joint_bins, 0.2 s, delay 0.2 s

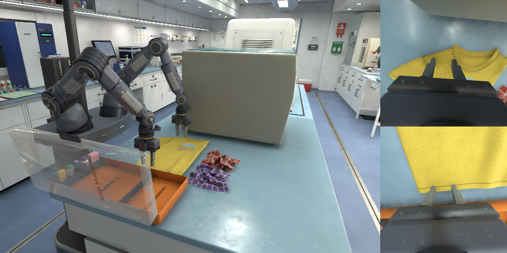R joints 3 57 18 105 -61 40 -27, 439 -97 33, 0 1 -100, 100 -1 0, 40. L joints -8 50 -32 106 11 24 68, 438 291 33, 0 0 -100, 100 0 0, 40. Torso joints 596. Base. Camera 989 -946 579, -35 87 -34, 93 38 2

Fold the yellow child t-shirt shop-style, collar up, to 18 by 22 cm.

128 128 128 128 128 128 128 92 128 128 128 128 128 128 128 92 128 128 128 128
